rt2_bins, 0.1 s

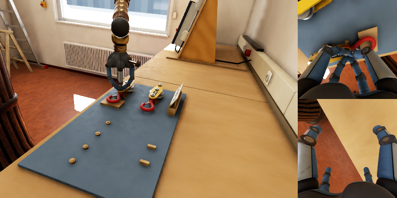R 352 -670 1252, 1 -1 -100, 17 -99 1, 195, tips 0 -110 179, 109 0 179, 0 109 179, -109 0 179. L 530 217 1031, 0 0 -100, 32 -95 0, 8, tips 0 14 175, 21 0 178, -5 -14 179, -12 1 179. Base. Camera 770 -603 1416, -9 88 -47, 99 15 8

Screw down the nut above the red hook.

0 128 128 128 128 128 128 0 128 128 128 128 128 128 128 128 128 128 128 128 128 128 128 128 128 91 255 128 128 128 128 128 128 128 128 128 128 128 128 128 128 128
